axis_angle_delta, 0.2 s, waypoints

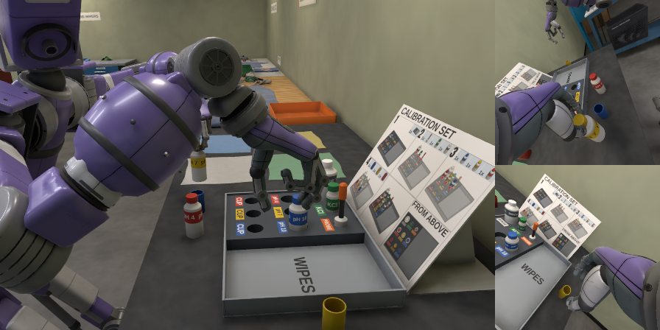R 561 -323 234, 0 0 -100, 99 17 0, 44, tips 15 17 124, 24 76 125, 6 76 125, -10 40 66. L 383 172 170, 0 0 -100, -46 89 0, 20, tips 15 -29 124, 24 -64 125, 6 -63 126, -10 -43 55. Base. Camera 493 -816 480, 3 93 -36, 100 -4 -3

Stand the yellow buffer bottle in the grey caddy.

right position: 0.0 0.0 0.0; gripper: 4.3; thumb: 0.0 0.0 0.0; index: 0.0 0.0 0.0; middle: 0.0 0.0 0.0; ring: 0.0 0.0 0.0
left position: 3.2 -2.1 0.2; rotation: 0.00 0.00 1.00 7.0; gripper: 0.5; thumb: 0.2 -2.1 -0.7; index: -0.2 1.0 -0.3; middle: 0.0 1.1 -0.4; ring: 0.0 0.1 0.0
base: 0.0 0.0 0.0
